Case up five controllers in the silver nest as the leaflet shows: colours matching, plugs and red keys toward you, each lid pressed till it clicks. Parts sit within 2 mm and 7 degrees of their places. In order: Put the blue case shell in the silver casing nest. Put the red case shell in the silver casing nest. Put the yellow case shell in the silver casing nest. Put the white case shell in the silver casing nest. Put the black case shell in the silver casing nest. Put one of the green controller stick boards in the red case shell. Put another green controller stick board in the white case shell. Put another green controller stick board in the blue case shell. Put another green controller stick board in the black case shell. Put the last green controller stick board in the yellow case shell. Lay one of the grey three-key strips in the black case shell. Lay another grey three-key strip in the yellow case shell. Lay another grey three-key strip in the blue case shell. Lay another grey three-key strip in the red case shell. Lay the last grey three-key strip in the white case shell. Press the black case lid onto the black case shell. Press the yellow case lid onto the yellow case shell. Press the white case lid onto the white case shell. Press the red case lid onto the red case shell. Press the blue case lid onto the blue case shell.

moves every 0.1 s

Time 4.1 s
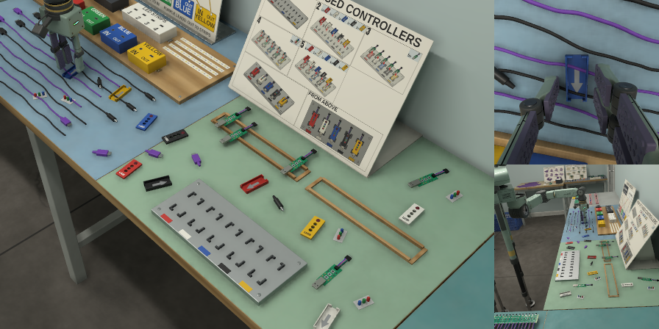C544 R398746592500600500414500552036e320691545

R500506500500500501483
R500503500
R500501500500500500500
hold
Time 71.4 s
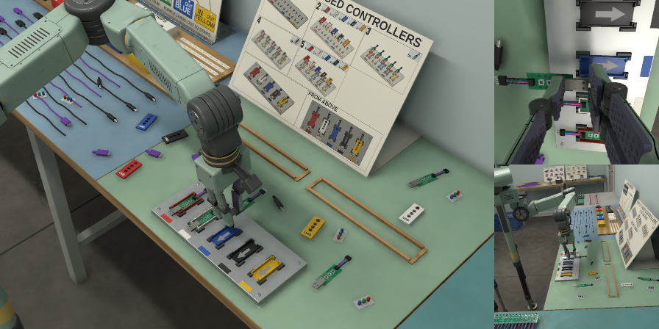C544 R495738465508599508428511432024e432674530

R473508463
R482507476
R491505487
R497502495
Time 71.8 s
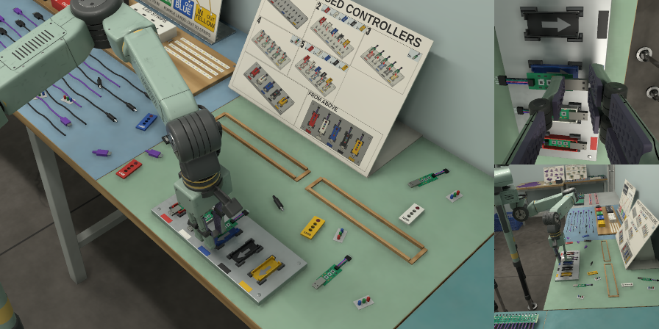C544 R486741454507599508428511432024e436674527

hold
hold
hold
R501502500499500500500
R501503500
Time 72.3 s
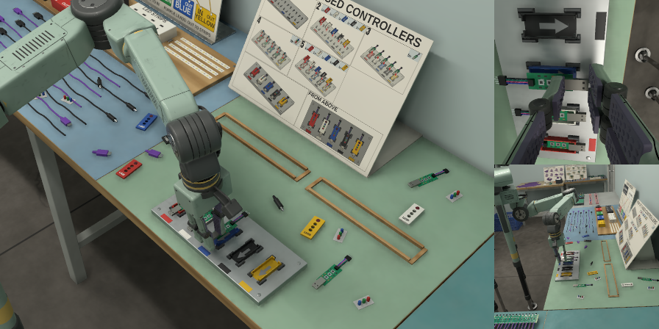C544 R486741453507599507428510432024e436674527

R501506500
R501508500499501501500
R500507500
R500504500
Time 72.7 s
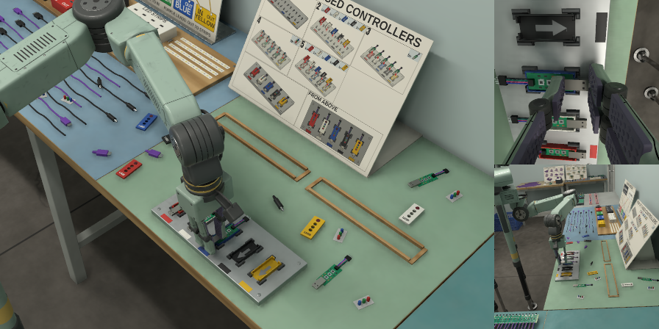C544 R487744453507600506427509432024e436676527

R499502501
R498502502
R499503501
R500503500
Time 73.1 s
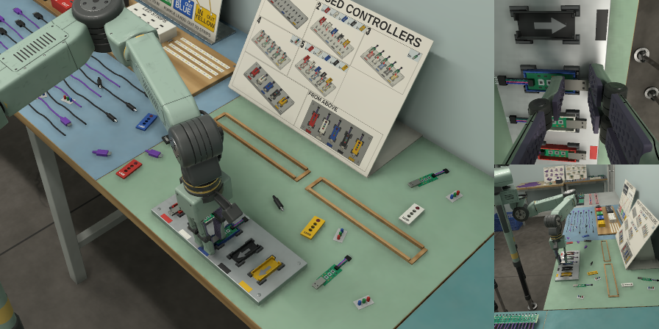C544 R486745454506600505427508432024e436677527

R500502499
R500502500500500500510
R500501500500500500505
hold
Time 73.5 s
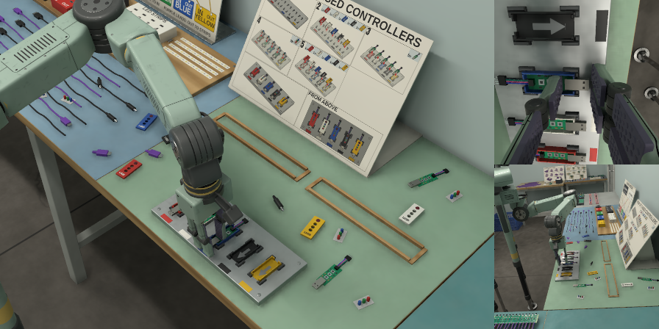C544 R486745453506600506427508432029e436677527

hold
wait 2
R500496500
R501490500
R504483498
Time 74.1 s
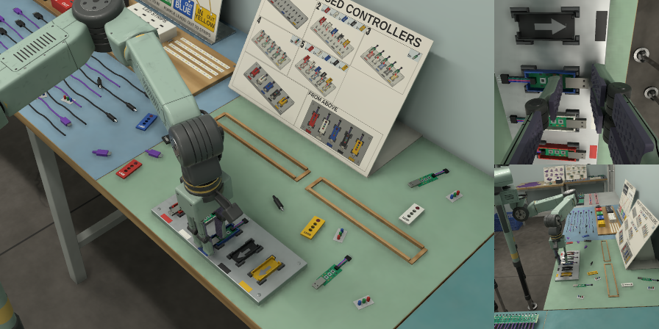C544 R487743453506600506427508432029e436676527

R509480496500500500504
R523485490
R538494484499499501500
R550499479498499502500
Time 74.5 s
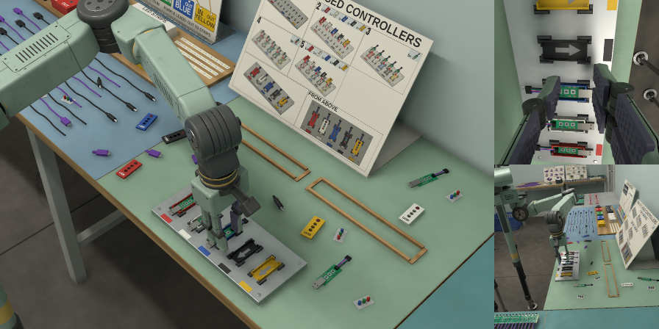C544 R496737449506600505427507432033e441674521

R556501476498499502500
R559502474498499502500
R560505474498500502500
R554511478498500501500
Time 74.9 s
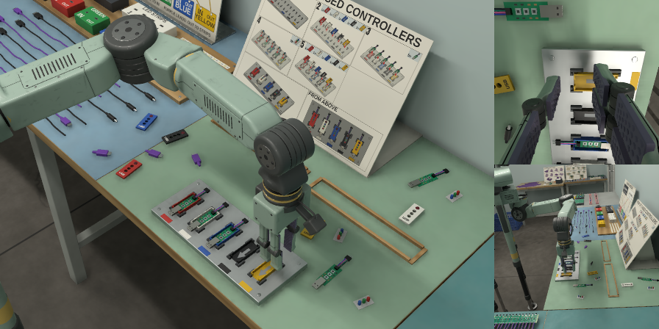C544 R520738439500600502428502431033e455678501

R546514481498499500500
R529512488
R516508493
R507504497
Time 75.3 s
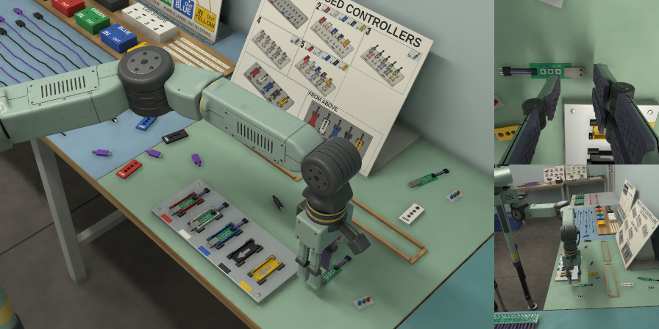C544 R533742433499600500428499430033e461682487

hold
hold
hold
R500502501
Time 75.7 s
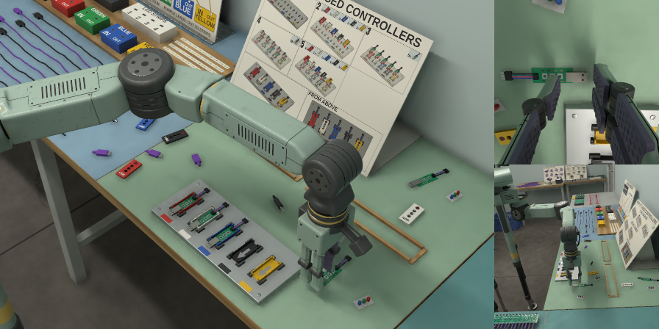C544 R534743433500600500428500430033e461683486

R500505501
R500510500
R500513500
R500511500
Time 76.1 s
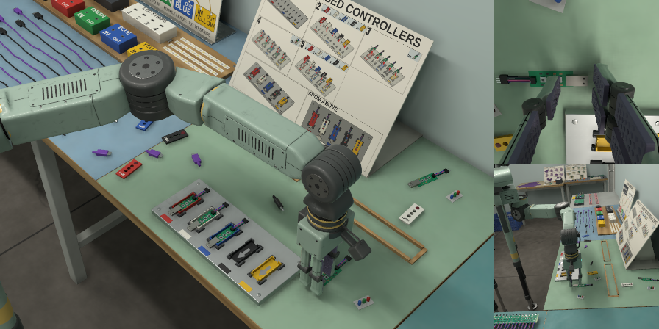C544 R534747433500600500428500430033e461684487

R500507500500500500488
hold
hold
hold
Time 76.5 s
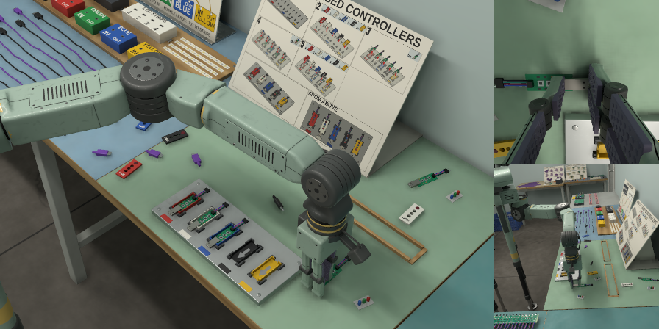C544 R534748433500600500428500430024e461685487

hold
hold
R500499500500500500496
R500494500
R499486500
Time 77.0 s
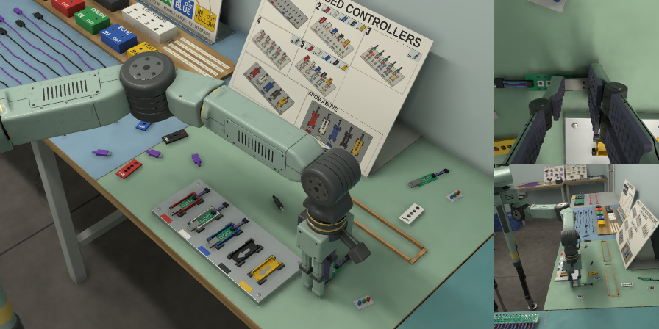C544 R534747433500600500428501430024e461685487

R496477501
R490472503
R475479508
R460490512e485495539
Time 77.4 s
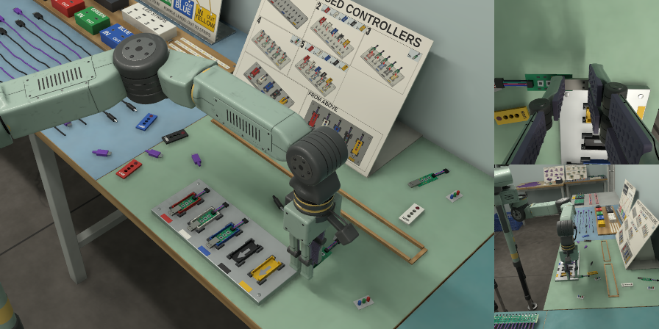C544 R529738435501600501428501430024e459679492

R447499515499501501500e479499548
R440503516
R442506516500501502500
R451508514
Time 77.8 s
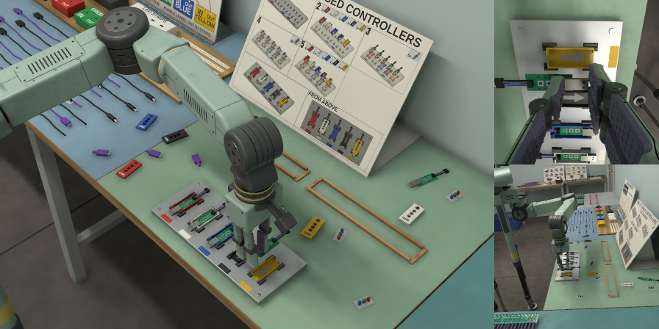C544 R503739442501600500427501431024e449678512

R467507509
R482505505
hold
hold
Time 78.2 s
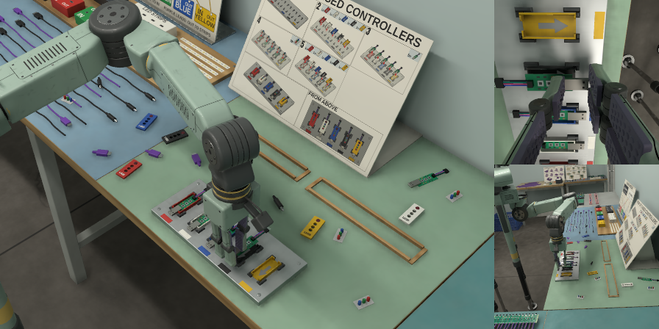C544 R496740444500600500427500431024e445678518

hold
R500502500
R500503500
R500506499500501499500
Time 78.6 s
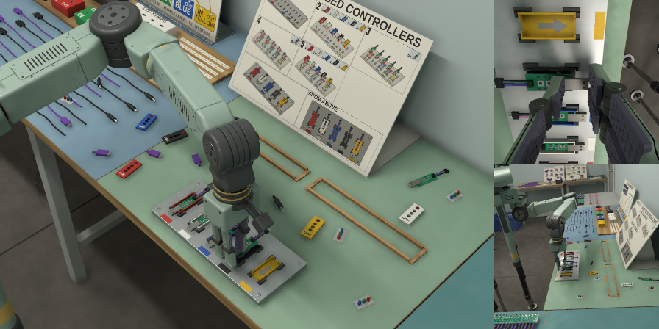C544 R496741444500600500427500431024e445679518

R500508499
R500507500
R500504500
R499502501
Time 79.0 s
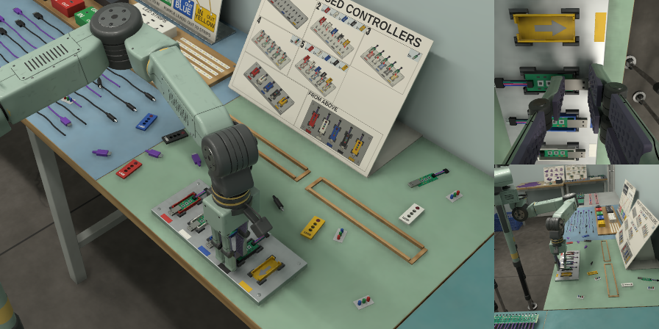C544 R496743444501600500427501432024e445680518

R498502502
R499503501
R501502500
R501502500
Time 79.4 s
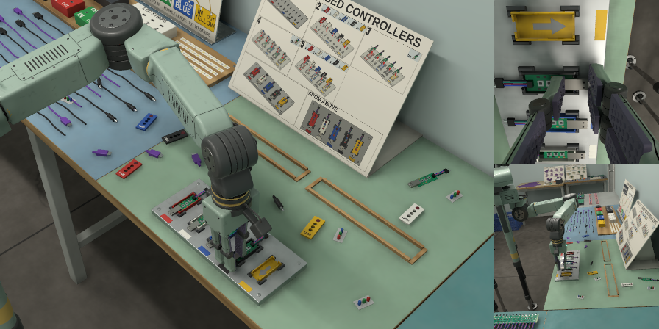C544 R496744444501600500427500432024e445680518

R500502500500500500510
R500501500500500500505
hold
R500500500
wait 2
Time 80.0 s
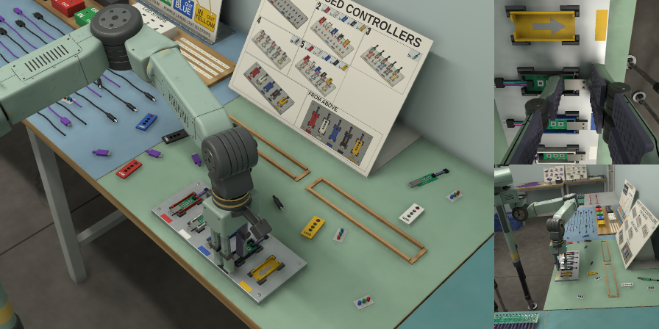C544 R496745444500600500427500432029e445680518

hold
R500495500
R500489500
R500486500
R500488500
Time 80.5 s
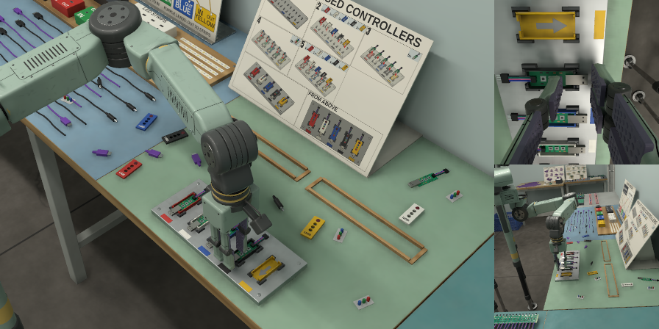C544 R496742444501600500427501432029e445678518

R500492500
hold
hold
hold
B500499500
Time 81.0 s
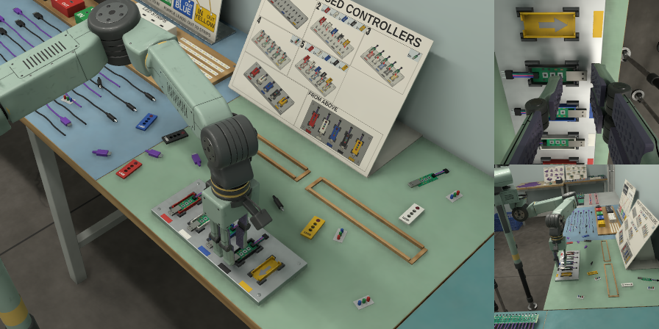C544 R496739444500600500427501432029e445677518

B502495500
B503488500
B505481500
B507475500
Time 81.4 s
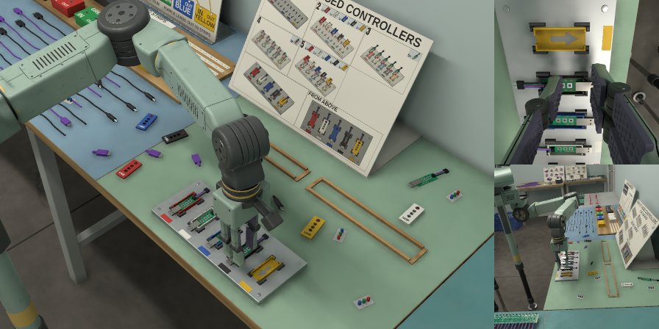C544 R502739443501600500427501432029e449677518

B509470500
B510466501
B510462501
B511460500
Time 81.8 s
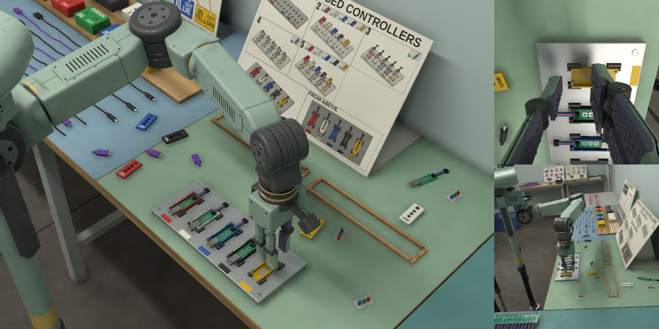C544 R515739442500600500427500432029e463677516

B511458500
B512457500
B512458500
B511460500
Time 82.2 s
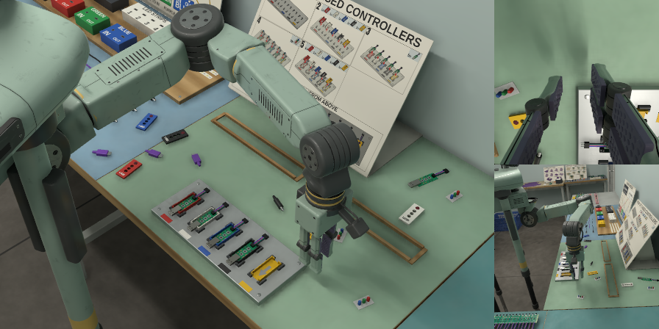C544 R536739439500600500427500432029e482677513

B510464501
B509467501
B508471500
B507476500
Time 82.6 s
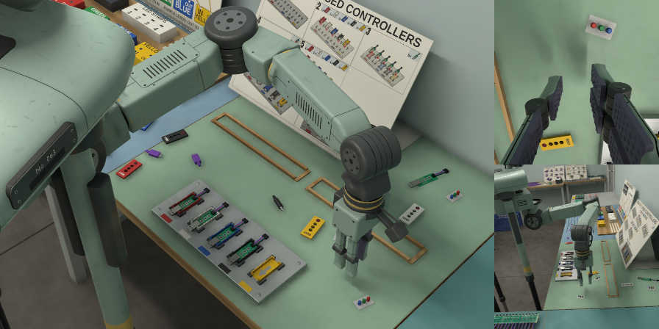C544 R549739437500600500427500432029e497677511

B505482500
B503488500
B501495500
hold
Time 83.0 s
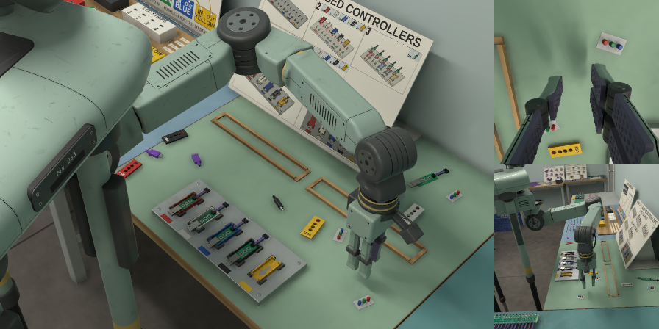C544 R554739437500600500427500432029e502677511

hold
hold
hold
R500499500
R500497501
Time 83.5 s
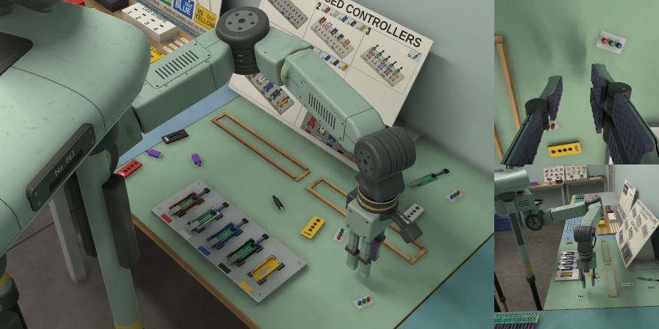C544 R554739437500600500427500432029e502677511

R502496503
R505495509500501500504
R513496522500503500500
R521498536500505500500
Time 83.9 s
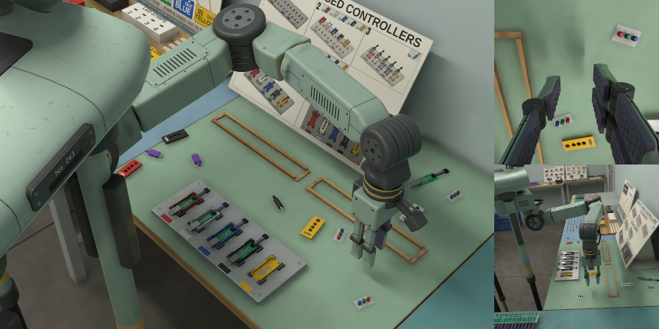C544 R558737443501600500425501434033e501677512

R528500548500506500500
R532501555500507500500
R533501558500508500500
R534501559500508500500
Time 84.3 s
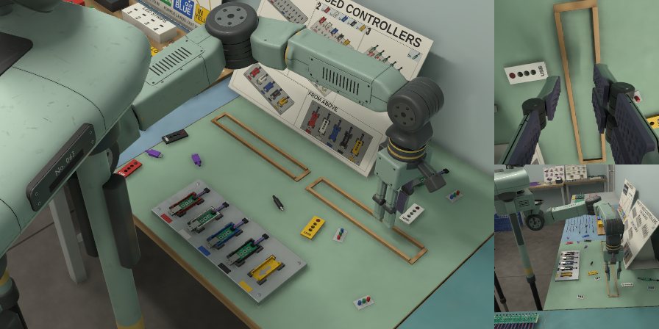C544 R571737466500600499418500442033e497679517

R534502558501508500500
R533505557501508500500
R530510552501507499500
R525513542500505499500
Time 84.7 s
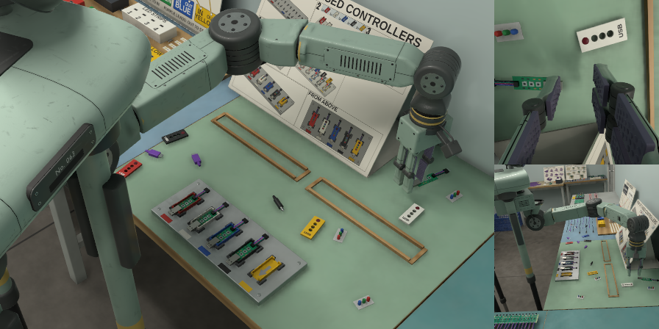C544 R583739487499600499413499451033e498682517

R517512529501504499500
R510508515
R504503505501501499500
hold
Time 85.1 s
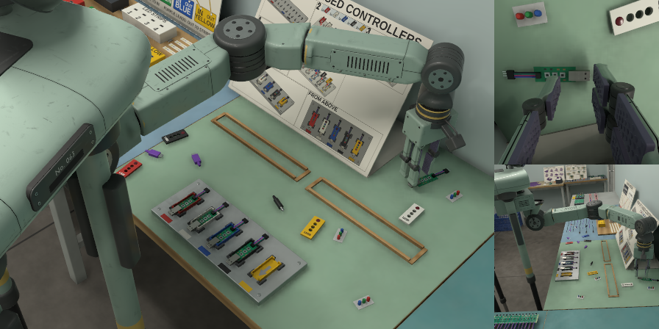C544 R588743495500600500411500454033e500684515

hold
hold
R500502499
R499505499
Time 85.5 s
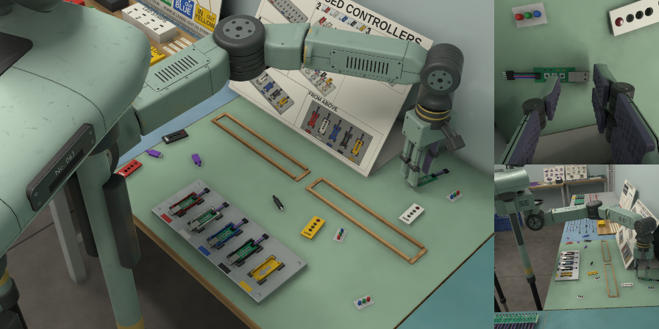C544 R588743495500600500411500454033e500684515

R499510499
R499513499
R499511499
R499507500500500500488
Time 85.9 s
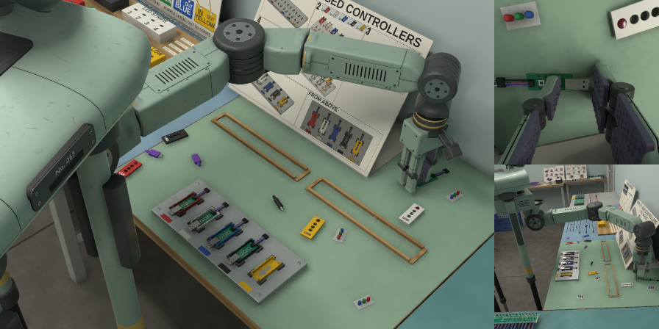C544 R588748495500600500411500454033e500686516

hold
hold
hold
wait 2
R500499500500500500496
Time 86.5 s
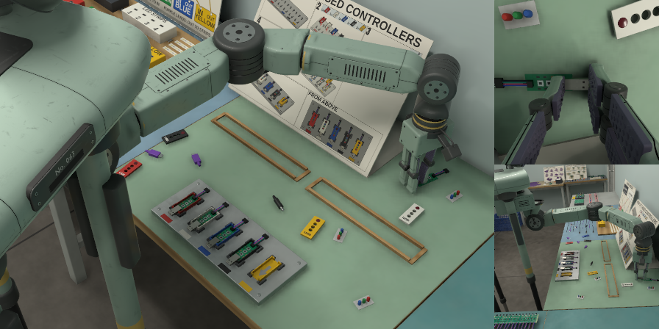C544 R587748495500600500411500454024e499687516

R500494500
R500486499
R497476497
R491471493500499500500
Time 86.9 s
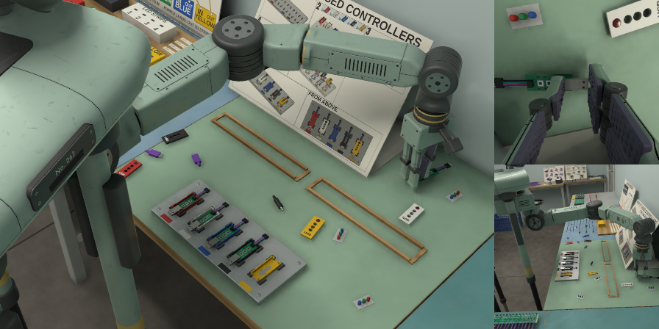C544 R587743494500600500411500454024e499684516

R478480484500498500500
R465492474500497501500
R453498465500495501500
R447499460499495501500e476497520
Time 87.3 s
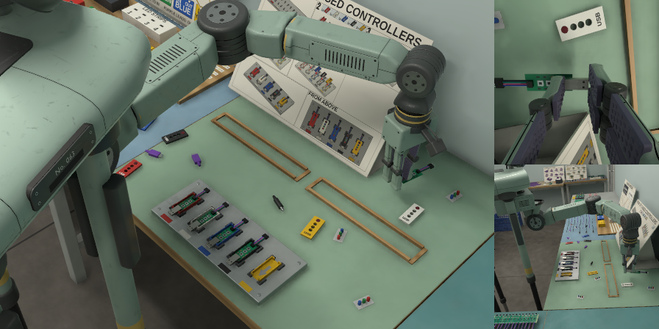C544 R576737486501600501413501451024e492679522

R443500457499495501500e479499517
R442501457499494501500
R443501457499494501500
R442501456499494501500
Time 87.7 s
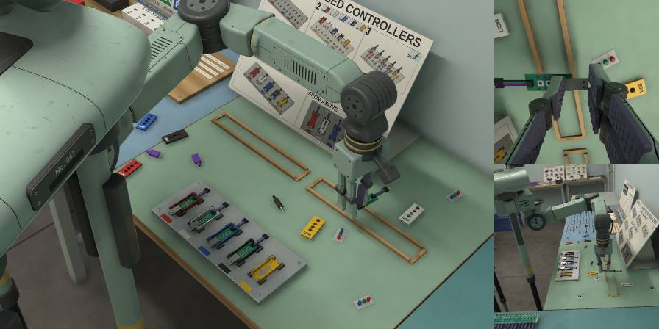C544 R549737466501600501418502443024e483677528

R442500456499494502500
R444500457499495502500
R443501457499495501500
R444503458499494501500
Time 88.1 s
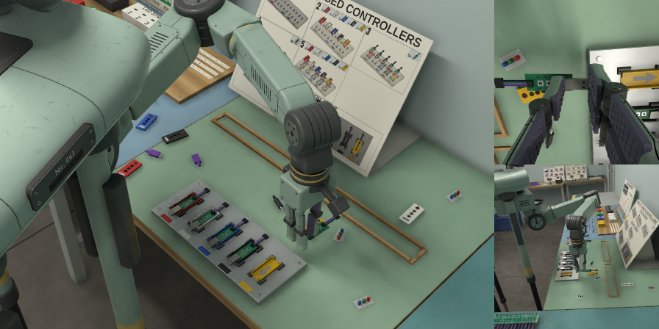C544 R525738448501600500423501437024e483674528

R450506462499495501500
R457508467500496501500
R471507478499497501500
R485504488e507503495
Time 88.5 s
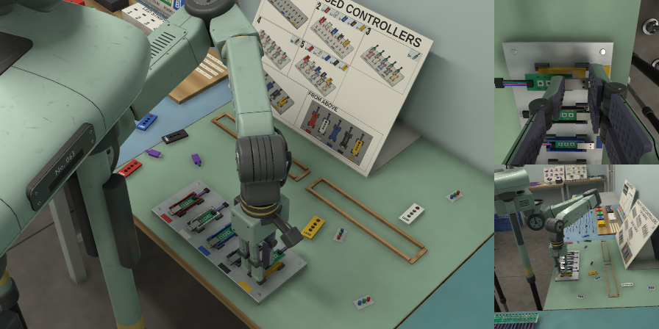C544 R507740435501600501427501432024e489670523

R495502495e504506497
hold
R500500500500500500500
hold
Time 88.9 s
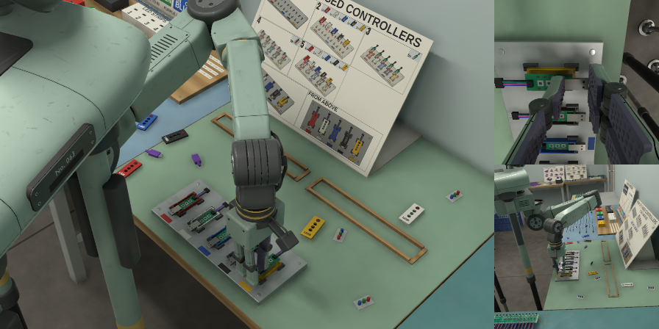C544 R506741434500600500427500432024e489672522

R500500500
R500501499
R500502499
R500505500
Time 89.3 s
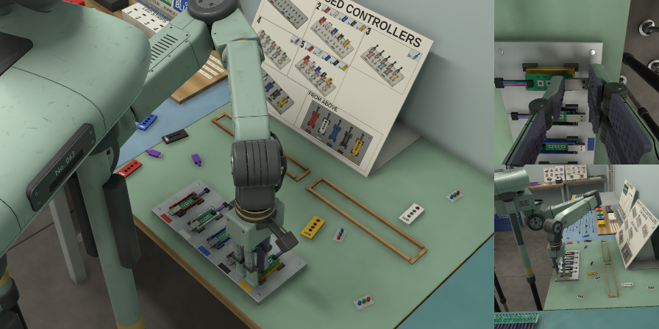C544 R506741433500600500427500432024e490672522

R500507500
R500506500
R500504500
R499502501
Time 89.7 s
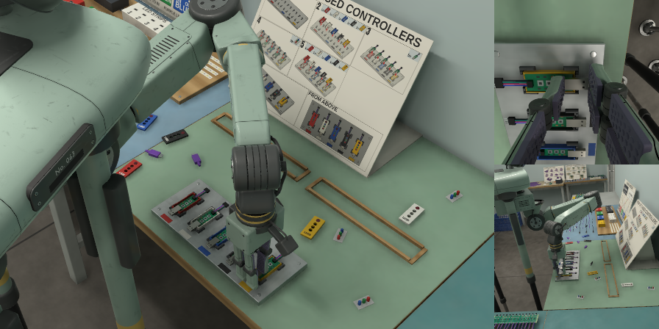C544 R506743434500600500427500432024e490673522

R498502502
R499502501
R501502499
R501502499
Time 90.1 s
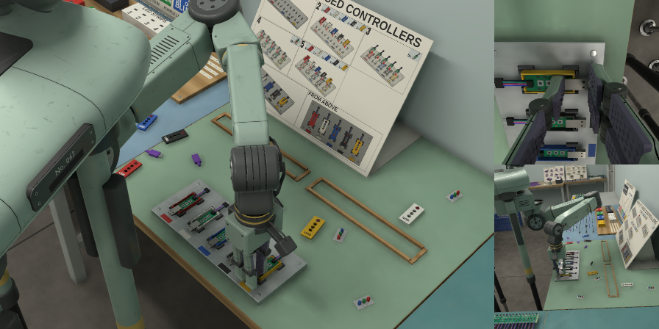C544 R505744434500600500427500432024e490673522

R500502500500500500510
R500501500500500500505
hold
hold
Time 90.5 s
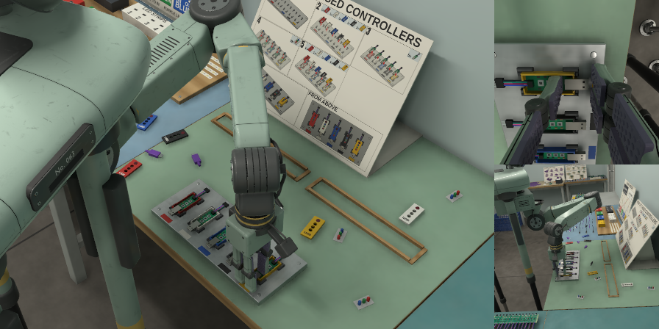C544 R506745434500600500427500432029e490674522

hold
hold
R500496500
R500490501
R504484502500502500500
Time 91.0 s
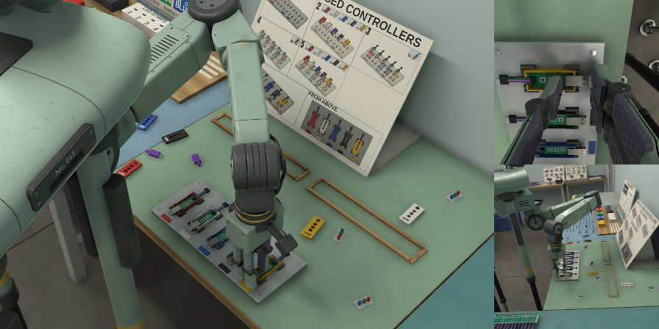C544 R506742434500600500427500432029e490673522

R510482505500505500489
R524487512500511500500
R538494520500518500500
R550499526500524500500
